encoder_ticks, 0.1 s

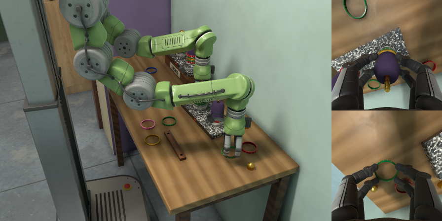R joints 16 0 37 63 136 125 51, 505 -317 842, 0 0 -100, 35 94 0, 37, tips 19 -26 145, 18 27 146, -18 25 145, -18 -27 146. L joints -27 6 34 66 130 135 53, 488 -11 879, 0 0 -100, 24 97 0, 37, tips 19 26 145, 18 -27 146, -18 -25 145, -18 27 146. Torso joints 768. Base. Camera 108 -1111 1617, 17 80 -58, 98 -22 -2
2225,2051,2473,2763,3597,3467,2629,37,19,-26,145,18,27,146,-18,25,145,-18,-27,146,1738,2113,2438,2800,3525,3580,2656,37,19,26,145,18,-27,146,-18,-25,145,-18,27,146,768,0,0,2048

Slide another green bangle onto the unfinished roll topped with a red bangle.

2189,2020,2551,2781,3526,3579,2593,21,18,-14,142,18,8,140,-18,7,139,-18,-7,140,1739,2110,2448,2801,3516,3593,2646,66,18,42,146,18,-42,147,-18,-42,146,-18,42,147,768,0,0,2048
